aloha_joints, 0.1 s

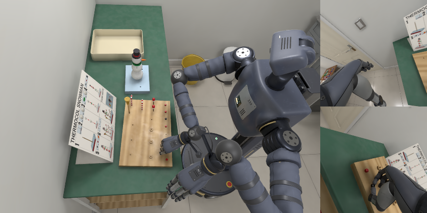R joints 67 5 -103 100 19 -89 78, 464 76 18, 20 -24 -95, 92 38 10, 0, tips 18 34 105, 19 57 108, 6 43 69, -9 40 61, -21 40 55. L joints 97 69 -66 124 73 -104 70, 462 316 349, 0 0 -100, -92 -38 0, 96, tips 15 12 123, 21 -106 124, 4 -106 125, -13 -107 122, -28 -104 102. Torso joints 691. Base. Camera 619 469 1090, -12 -53 -84, -99 11 7
[1.699, 1.202, -1.158, 2.170, 1.272, -1.815, 1.225, 1.00, 0.015, 0.012, 0.123, 0.021, -0.106, 0.124, 0.004, -0.106, 0.125, -0.013, -0.107, 0.122, -0.028, -0.104, 0.102, 1.170, 0.082, -1.802, 1.753, 0.336, -1.546, 1.357, 0.01, 0.018, 0.034, 0.105, 0.019, 0.057, 0.108, 0.006, 0.043, 0.069, -0.009, 0.040, 0.061, -0.021, 0.040, 0.055, 0.691, 0.000, 0.000, 0.000]

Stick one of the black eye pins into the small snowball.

[1.699, 1.202, -1.158, 2.170, 1.272, -1.815, 1.225, 1.00, 0.015, 0.012, 0.123, 0.021, -0.106, 0.124, 0.004, -0.106, 0.125, -0.013, -0.107, 0.122, -0.028, -0.104, 0.102, 1.173, 0.082, -1.799, 1.757, 0.339, -1.550, 1.355, 0.00, 0.018, 0.036, 0.105, 0.020, 0.053, 0.106, 0.006, 0.043, 0.067, -0.010, 0.040, 0.059, -0.021, 0.040, 0.055, 0.691, 0.000, 0.000, 0.000]
